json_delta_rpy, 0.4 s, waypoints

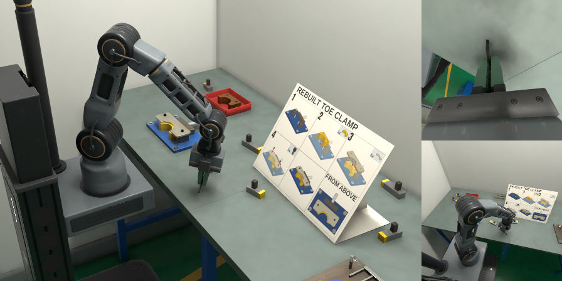R 295 -215 41, -13 10 -99, 75 -64 -16, 4. Base. Camera -365 -1397 985, 43 74 -51, 86 -50 0

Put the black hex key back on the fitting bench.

{"arm": {"position": {"x": 14.8, "y": -12.6, "z": -9.3}, "rotation": {"roll": -2.9, "pitch": -3.6, "yaw": 0.3}, "grip": 0.00}, "base": {"forward": -0.1, "left": 0.0, "turn_left": 0.0}}
